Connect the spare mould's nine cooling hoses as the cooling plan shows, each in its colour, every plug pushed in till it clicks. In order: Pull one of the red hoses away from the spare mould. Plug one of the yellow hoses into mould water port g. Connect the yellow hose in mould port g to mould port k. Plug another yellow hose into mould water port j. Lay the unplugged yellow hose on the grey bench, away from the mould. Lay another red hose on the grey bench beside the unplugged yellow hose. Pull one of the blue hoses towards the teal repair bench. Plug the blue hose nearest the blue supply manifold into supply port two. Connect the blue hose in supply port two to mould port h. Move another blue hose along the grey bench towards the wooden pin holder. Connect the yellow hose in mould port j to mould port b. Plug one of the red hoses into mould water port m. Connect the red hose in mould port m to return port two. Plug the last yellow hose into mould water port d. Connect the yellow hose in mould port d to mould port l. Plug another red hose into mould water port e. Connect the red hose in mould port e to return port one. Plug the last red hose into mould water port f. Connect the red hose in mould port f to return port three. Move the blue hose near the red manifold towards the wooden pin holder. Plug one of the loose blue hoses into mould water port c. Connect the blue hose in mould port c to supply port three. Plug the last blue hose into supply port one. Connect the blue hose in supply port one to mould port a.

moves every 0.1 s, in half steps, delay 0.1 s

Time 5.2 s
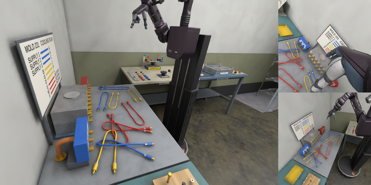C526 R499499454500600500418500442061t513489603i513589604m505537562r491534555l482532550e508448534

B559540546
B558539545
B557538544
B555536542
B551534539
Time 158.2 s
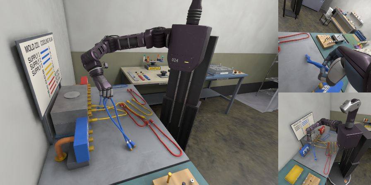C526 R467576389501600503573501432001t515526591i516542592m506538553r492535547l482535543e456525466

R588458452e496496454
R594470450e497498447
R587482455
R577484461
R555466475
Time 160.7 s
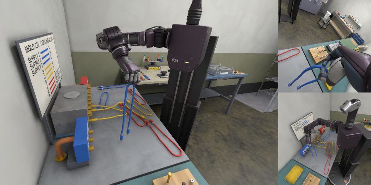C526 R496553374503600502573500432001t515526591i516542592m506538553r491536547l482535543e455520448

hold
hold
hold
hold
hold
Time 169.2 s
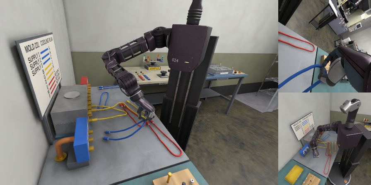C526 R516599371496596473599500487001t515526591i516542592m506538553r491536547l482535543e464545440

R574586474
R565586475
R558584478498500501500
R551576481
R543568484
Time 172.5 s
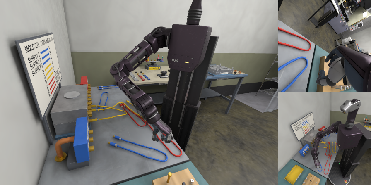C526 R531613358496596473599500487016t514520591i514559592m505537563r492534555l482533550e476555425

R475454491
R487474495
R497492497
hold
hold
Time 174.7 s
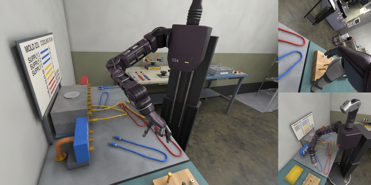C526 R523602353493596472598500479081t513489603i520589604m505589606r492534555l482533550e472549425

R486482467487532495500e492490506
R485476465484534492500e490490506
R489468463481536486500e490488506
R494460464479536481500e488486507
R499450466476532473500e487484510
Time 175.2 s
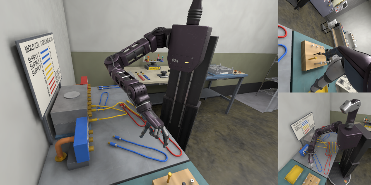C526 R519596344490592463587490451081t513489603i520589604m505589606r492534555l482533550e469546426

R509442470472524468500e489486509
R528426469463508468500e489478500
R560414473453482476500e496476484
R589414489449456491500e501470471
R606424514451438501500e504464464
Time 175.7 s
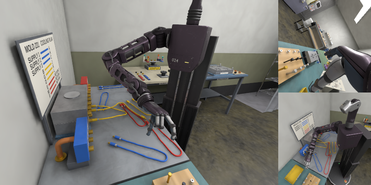C526 R525578335507578437574454451081t513489603i520589604m505590606r492534555l482533550e467541426

R610446545457426507500e505462461
R605474575469416515500e507460460
R586504596480412526500e510458461
R558532608491414536500e511454463
R525554611501418545500e510456468
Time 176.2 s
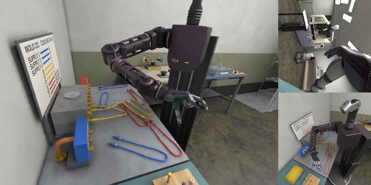C526 R552567349548558434586455524081t513489603i520589604m505590606r492534555l482533550e468531416

R489568604508424555500e511456469
R456572592512432564500e514460470
R429570575512440571500e514460472
R413560556510452572500e515462474
R403546538508462570500e511460480
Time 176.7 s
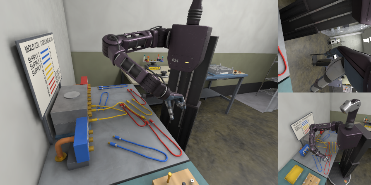C526 R546585376543586472565492575081t513489603i520589604m505590606r492534555l482533550e471520409

R402532524506470567500e512466482
R407518511504476561500
R418508502500482552500e511474485
R434502497499486544500e507484491
R453498496499490533500e506490493
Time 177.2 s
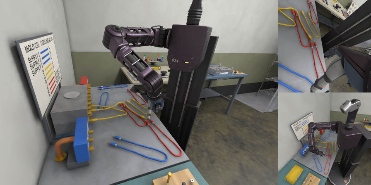C526 R519593382494598482540519590081t513489603i520589604m505590606r492534555l482533550e473511405

R470496495498494520500e503492497
R488498498499498509500
R498498501500500504500
hold
R504500500
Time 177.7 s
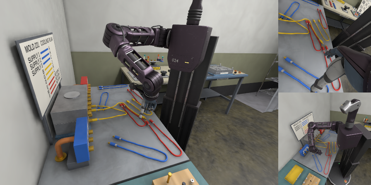C526 R511593382479596480531526591081t513489603i520589604m505590606r492534555l482533550e474510404

hold
hold
R487520495501500497500t500505501i500493501m500494499
R469544489505500496500t500512501i500485501m500488500
R448566480506500493500i500486501m500488500
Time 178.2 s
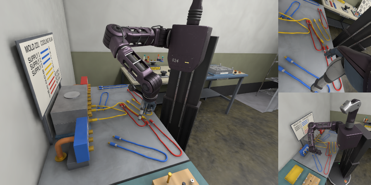C526 R509596381479596481532525592081t513492604i520585605m505586605r492534555l482533550e474511404

R435578475508498492500t500513500i500488500m500488500
R431584475508498492500t500512500i500488500m500488500
R431586475508498492500t500513500i500489500m500488500
R438584476506498493500t500513500i500489500m500488500
R448576480505500496500t500510500i500495500m500493500
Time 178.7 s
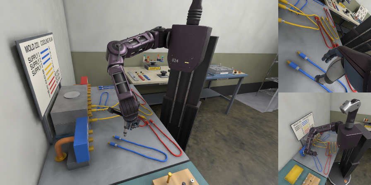C526 R491617375487599489532515593042t513512605i520564605m505567605r492534555l482533550e476528405

R466562486503500497500t500503500i500496500m500495500
R482546492t500503500i500498500m500496500
R495524498i500497500m500498500
R502508499t500508499i500495499m500496499r500500499l500500499
Rt500503500i500498500m500498500r500500501l501500500
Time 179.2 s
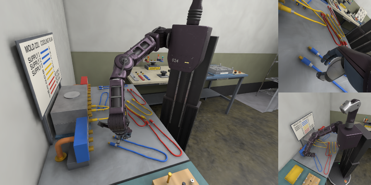C526 R484630373490599491533512594027t513519605i520558605m505559605r492534555l482533550e484541403

Rt499500500i500501500m501500500r500500501l500500501
Rt500497500m500501500r500500501l500500501
Rm500501500
R501500502500498500500t500499500
R490514506500494500500
R479530511500492500500
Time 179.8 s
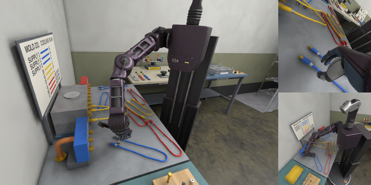C526 R484630372490599490532512594026t513520604i520558605m505558605r492534556l482533550e484541403

R482534510501494502500
R489530505501496502500
R498528501
R503524501
R504514500
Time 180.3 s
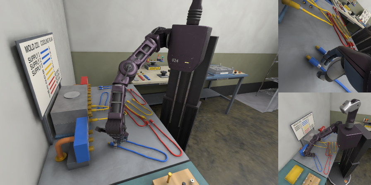C526 R480638374490599491528512595026t513520604i520558605m505558605r492534556l482533550e490549403

hold
R502502499
Rm500501501
Ri500501500
R502504499
R502506499t500505500i500496500m500497501
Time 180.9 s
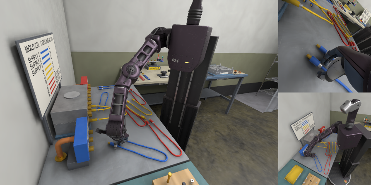C526 R480640374490599491528512595026t513520604i520558605m505558605r492534556l482533550e492551403

hold
Ri500496500m500497501
Rt500504500i500495500m500496501
Rt500504500m500496501
Rt500504500i500496500m500496501
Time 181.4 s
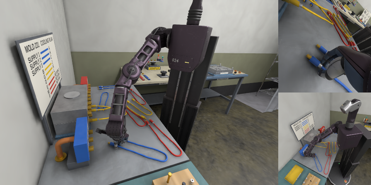C526 R480640374490599491528512595015t513526604i520553605m505552605r492534556l482533550e492551403

Rt500504500i500495500m500496500
Rt500504500m500496500
Rt500502500i500499500m500496500
Rt500499500i500501500m500496501
Rm500495500
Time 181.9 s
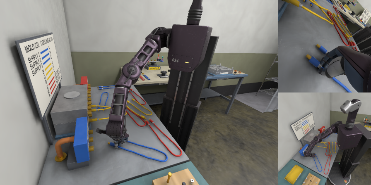C526 R480640374490599491528512595008t513528605i520549605m505547605r492534556l482533550e492551403

Rm500495500
Rm500495500
Rm500495500
Rm500495500
Rt501512497i499496499m500496498r500500499l500500499
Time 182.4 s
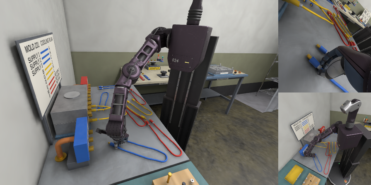C526 R480640374490599491528512595009t513525605i520550605m505542606r492534556l482533550e492551403

Rt502522493i498491497m499493495r500500497l501500498
Rt503529489i498488496m498489493
Rl501500498
R503502501r500500498l501500498
R501500502i498491496r500500498
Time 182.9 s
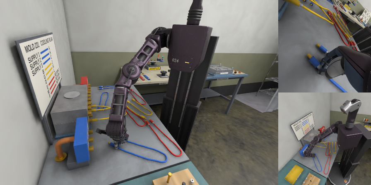C526 R481640374490599490528512595005t514527605i520546605m507543605r492534553l483533548e492551403

R501484502t502528488r500500498l500500498
R501464502m496487493r500500498l500500498
R498440501498496501500i498490496r500500498
R495428504497488499500r500500498l500500498
R487436505498468494500m496486492r500500498
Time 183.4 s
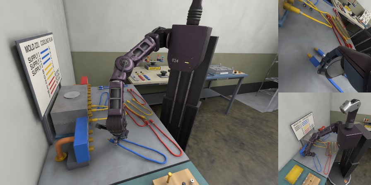C526 R480631374490599489525513596005t514527605i520546605m508544606r492534550l483533545e484543404

R477456507501448493500r500501498l500501499
R473476507503440492500l500501499
R470488506505440491500
R466496501506444493500t502525491i498492497m498487494r500501499l500501499e498486496
R462498496505450496500t501518494i499495498m498491495
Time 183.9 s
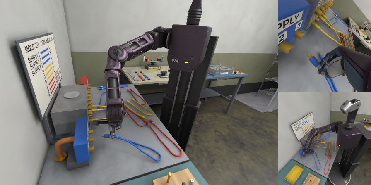C526 R473623376502599489479511597005t514527605i520546605m506543606r492534548l482534543e476533407

R466498492501470497500t501516495i499496499m499491496
R478500494r499501499l500501500
R490502498t501516495
R499500498501500502500
hold
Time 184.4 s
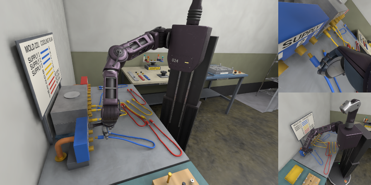C526 R466623374506599491462511592006t513527605i520546605m506543607r491536547l482535543e476532406

hold
R501498497
R501500491
R500500489
R499500492
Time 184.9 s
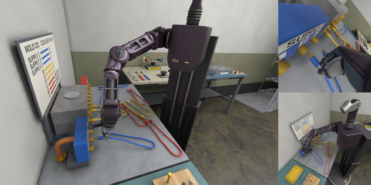C526 R466623373506599491462510592006t513527605i520546605m506543607r491536547l482535543e477533405

R498500496
R495500498
R493498499
R495498498
R497498497
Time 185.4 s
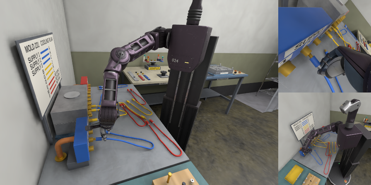C526 R464623372506599491462510592006t513527605i520546605m506543607r491536547l482535543e479534405

Rt501518494i499495498
Rt501520493i499493497m498490494
Rt501522492i499492497m498489494
R498498501500498500500t502526490i498491496m499487493
R495496504502484495500t503528489i498490496m501487493
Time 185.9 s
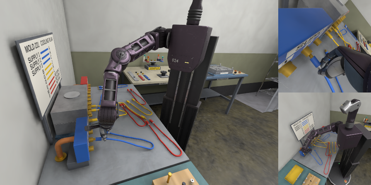C526 R464624372506599491462510592005t512527605i520546605m502542606r491536547l482535543e479535404

R489494509505472491500t503529488m501486492
R484496504504478494500
R481498497501492497500i497489495
R480498493
R477498492
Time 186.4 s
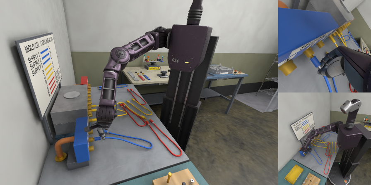C526 R462623373512599495450510586005t513527605i519546605m505542607r491536547l482535543e478534405

R472496490
R469496489m499486491
R470498491
hold
hold
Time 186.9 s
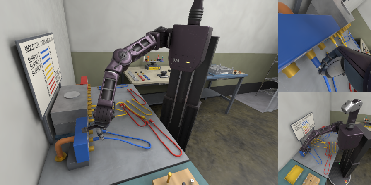C526 R461623372513599495450510586005t513527606i518546605m505542607r491536547l482535543e480536404

R485500495500500500500t503529488
R492500497t502521492i500494498m499493495r500500501l500500501
R500500500t500506497i501505500m500506498r500498505l500499502
R505500502t500495499i502512501m500515499l501498506
R505498502t500492499i501513500m500516499r500499507l501498504
R504494500t500491500i501510500
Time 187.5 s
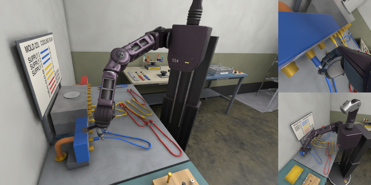C526 R461623372513599496450510586010t512527604i519550605m506547605r491534551l482534545e478535405

R504486500t500495500i500504500m500505500l500500501
R504478505500502500500t500499500l500500501
R502472516496514502500i500499500
R507472532494528507500l500500501
R517482551494546511500
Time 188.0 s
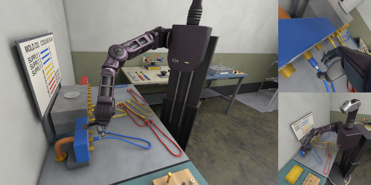C526 R461619373512599494453511588028t513520604i520559605m506559605r491534555l482533549e475531407

R527496565494560516500
R531504569495568519500l501500501
R531512569499570518500
R524532557502558514500
R520552544503544512500
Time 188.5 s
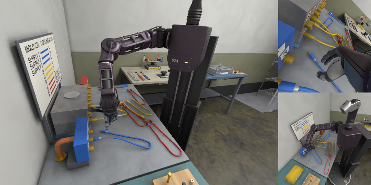C526 R466618389492599487502513599027t513520604i520559605m506559605r491534555l482533550e466526417

R513554525501526508500
R507544512502512504500
R504524505
hold
hold
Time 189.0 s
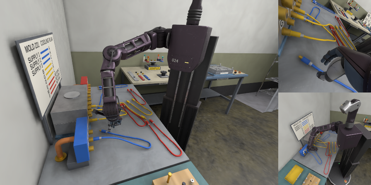C526 R469630396484598492524512596027t513520604i520559605m506559605r491534555l482533550e468535418

hold
hold
R493508505504498500500
R486516508510496498500
R479524511514494498500
R476530510514492498500
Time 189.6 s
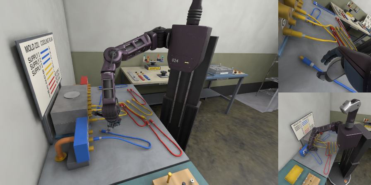C526 R467632397484599495522508597027t513520604i520559605m506559605r491534555l482533550e470537417

R483530507
R497526503503498501500
R503522501
R503516501
hold
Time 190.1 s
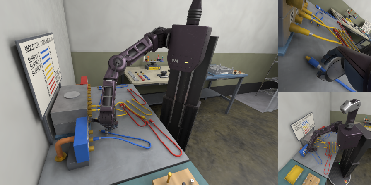C526 R463639398485599501519501598027t513520604i520559605m506559605r491534555l482533550e476545415

R502502499
hold
hold
R502504499
R502506499t500505500i500495500m500496501
hold
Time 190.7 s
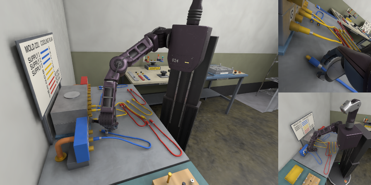C526 R463640398485599502519501598027t513520604i520559605m506559604r491534555l482533550e476546415

Ri500495500
Rt500504500i500495500m500496501
Rt500504500i500495500m500496500
Rt500504500i500495500m500496501
Rt500504500i500495500m499496501
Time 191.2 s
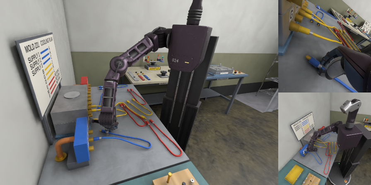C526 R463640399485599502519501598013t513527604i520550605m506554604r491534555l482533550e476546415

Rt500504500
Rt500499500i500500499m500496501
Rm500496501
hold
Rm500497501
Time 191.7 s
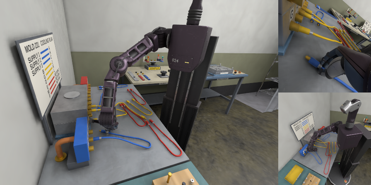C526 R463640399485599501519501598009t513527605i520549605m505547604r491534555l482533550e476546415

Ri500501501m500497501
Rm500497501
Ri500501500m500497501
Rm500496501
hold
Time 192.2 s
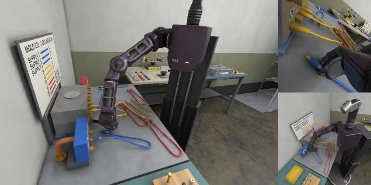C526 R463640399485599501519501598010t513525605i520550605m505544605r491534555l482533550e476546415

Rm500496500
Rm500495500
Rt501512497i499497499m499497498
Rt502521493i498492497m499494496r500500497l500500498
Rt503529489i498489496m498490494
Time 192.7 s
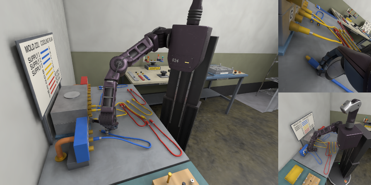C526 R463640399485599501519502598009t512524605i520549605m505542605r491534555l482533550e476546415

hold
R502502499r500500498l501500498
R501498502r500500498
R501482502r500500498l501500498
R501462502498500501500t502527489i499493497r500500498l500500498e474456504
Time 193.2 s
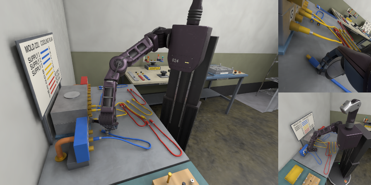C526 R463640398485599501519502598006t513526605i519545604m507543605r491534552l483533547e476546415

R499438507494496502500t502525490i499494498r500500498
R496428521494490502500t502527489i499493498m497487494r500500498l500500498
R486440554494474502500r500501498
R474464582494460502500i498492497m497487493r500501498l500501499
R470480599494452502500t503528489m499486493l500501499e453464589
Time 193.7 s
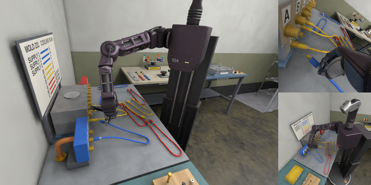C526 R461625406484598494505507600006t512526605i520545604m505543606r492534549l482533544e465530422

R468490604496448502500r500501499e458482608
R470496604496446502500r500501499l500501499e468500626
R469504593494450502500t503529488e481508625
R473522559497466503500t503527489i499493497m499488493r500501499e496522588
R476538525499482503500t502525491i499494498m499489494e506536541
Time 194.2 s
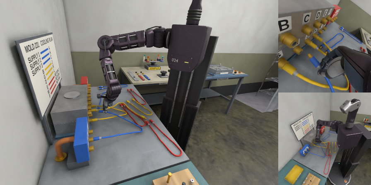C526 R452624431488598483460511591006t512526605i519545604m505542606r492536547l482535543e455525450

R477532501t503527489i499493497m499488493e506528510
R479518491t503529488i499491496m498487492
R488506492t503530488
hold
hold
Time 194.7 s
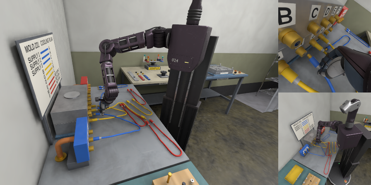C526 R447630432488598482456511589005t513526605i520545604m506542606r492536547l482535543e456531455

hold
Rt502523492i499495498m499490495
Rt501517495i499498500m499492497
R503502497t501518494i499497499m500492496
R501502493t502516495i500498499m502494497
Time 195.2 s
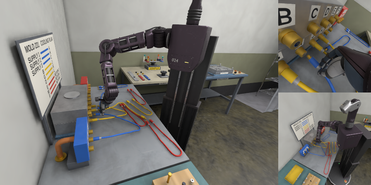C526 R447630432488598482456511589006t512525606i519545604m504541606r492536547l482535543e456531455

R499502492t501514496i500499499m500494497r500500501l500500501
R497502493r500499502
R496502495l501499502
R494500496i500498500
R494498496r500500501
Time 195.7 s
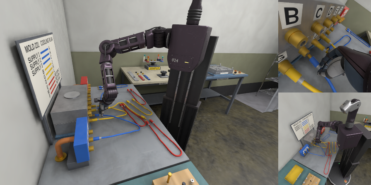C526 R446631430488598482456511589006t513525606i519545604m505541606r492535549l482534544e457532453

R493498494500498500500
R493498494
Rt501515496r500500501l500500501
hold
Rr500499501l500500501
Rr500499501l500500501
